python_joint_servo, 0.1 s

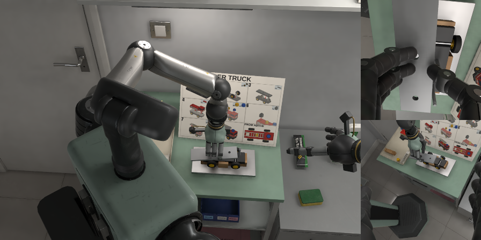R joints 90 49 -68 93 -73 40 159, 549 -108 511, -9 78 -61, 97 -8 -24, 126, tips 0 -75 145, 23 74 147, 0 74 147, -23 74 147. L joints 77 45 -99 100 -74 -11 15, 486 240 142, -2 -1 -100, 62 78 -2, 14, tips 0 17 142, 23 -14 143, 0 -15 144, -23 -32 148. Torso joints 908. Base. Camera -109 -486 1443, 34 54 -77, 83 -56 -3
right.servo_j([1.566, 0.863, -1.188, 1.623, -1.282, 0.693, 2.776])
right.gripper.move(0.126)
right.move_thumb(0.000, -0.075, 0.145)
right.move_index(0.023, 0.074, 0.147)
right.move_middle(0.000, 0.074, 0.147)
right.move_ring(-0.023, 0.074, 0.147)
left.servo_j([1.341, 0.790, -1.725, 1.744, -1.285, -0.193, 0.265])
left.gripper.move(0.014)
left.move_thumb(0.000, 0.017, 0.142)
left.move_index(0.023, -0.014, 0.143)
left.move_middle(0.000, -0.015, 0.144)
left.move_ring(-0.023, -0.032, 0.148)
torso.move(0.908)
base.move(0.000, 0.000, 0.000)

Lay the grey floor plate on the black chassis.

right.servo_j([1.566, 0.863, -1.189, 1.622, -1.282, 0.693, 2.775])
left.servo_j([1.343, 0.780, -1.723, 1.715, -1.287, -0.179, 0.248])
left.gripper.move(0.000)
left.move_thumb(0.000, 0.005, 0.136)
left.move_index(0.023, -0.013, 0.144)
left.move_middle(0.000, -0.014, 0.144)
left.move_ring(-0.023, -0.014, 0.143)
